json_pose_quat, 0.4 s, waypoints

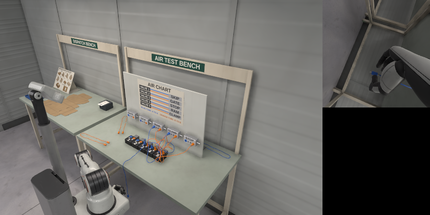R 416 238 526, 71 -60 -37, 65 76 0, 18, tips 24 38 155, 24 95 157, 9 62 105, -14 57 94, -30 55 85. Base. Camera -395 -867 2063, 68 57 -46, 64 -77 -2
{"arm": {"position": [0.416, 0.238, 0.526], "rotation": [0.525, 0.286, 0.778, -0.194], "gripper": 0.018, "thumb": [0.024, 0.038, 0.155], "index": [0.024, 0.095, 0.157], "middle": [0.009, 0.062, 0.105], "ring": [-0.014, 0.057, 0.094], "little": [-0.030, 0.055, 0.085]}, "base": [0.000, 0.000, 0.000]}

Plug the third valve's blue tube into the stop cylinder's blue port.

{"arm": {"position": [0.434, 0.224, 0.527], "rotation": [0.525, 0.285, 0.778, -0.193], "ring": [-0.014, 0.057, 0.093]}}
